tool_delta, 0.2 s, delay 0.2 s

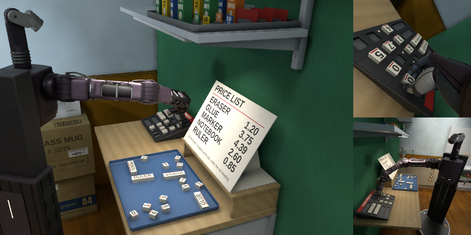R 21 688 1479, 21 97 8, -38 0 93, 18, tips 14 24 104, 20 55 105, 6 55 105, -9 36 47, -18 35 42. Base. Camera 758, 0 40 92, 100 -1 0

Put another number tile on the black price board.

R500500500500500500506t500497500i500503500m500503500r500500500l500500500 B500500500
